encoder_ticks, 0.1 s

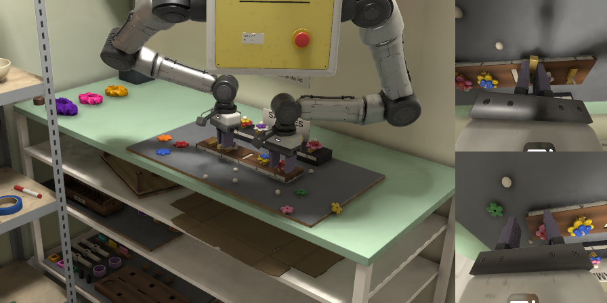R joints 25 28 -97 125 22 -93 139, 150 -57 74, 0 0 -100, 65 76 0, 43. L joints 54 34 -109 118 44 -74 41, 288 109 84, 0 0 -100, 82 57 0, 11. Torso joints 510. Base. Camera -1465 89 836, 91 1 -41, 1 -100 1
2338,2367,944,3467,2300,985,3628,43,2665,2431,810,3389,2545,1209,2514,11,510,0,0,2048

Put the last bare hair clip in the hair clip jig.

2297,2346,904,3469,2242,967,3666,23,2649,2362,858,3358,2567,1158,2622,0,511,0,0,2048
